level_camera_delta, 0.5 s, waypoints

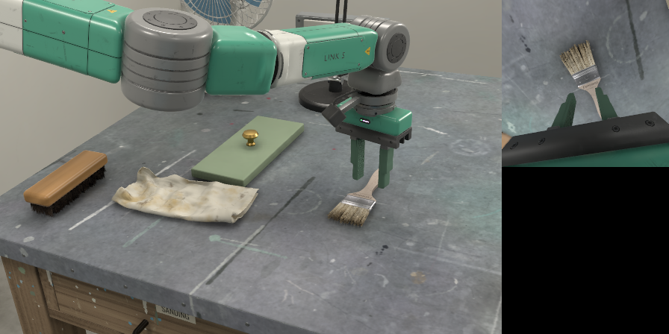R 170 514 910, 0 100 0, -75 0 66, 37. Base. Camera 563, -2 47 88, 100 5 0

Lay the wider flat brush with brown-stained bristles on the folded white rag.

R500531521500477500518
